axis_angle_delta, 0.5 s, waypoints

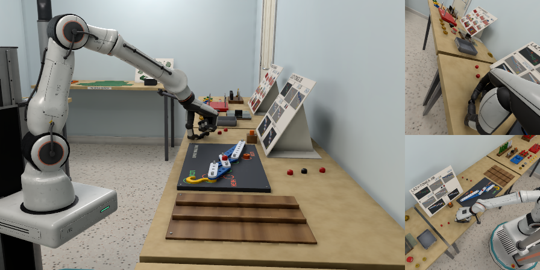R 323 560 -8, 2 5 -100, 39 92 6, 2, tips 24 49 154, 26 82 156, 9 62 97, -14 57 87, -30 57 78. Base. Camera 937 -797 372, -40 89 -24, 91 41 1

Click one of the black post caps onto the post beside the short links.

position: 0.2 -0.3 2.3; gripper: 0.0; thumb: 0.1 0.7 -0.2; index: 0.1 -0.7 -0.3; middle: 0.0 0.0 -0.6; ring: 0.0 0.2 -0.6; little: 0.0 0.2 -0.5
base: 0.0 0.0 0.0
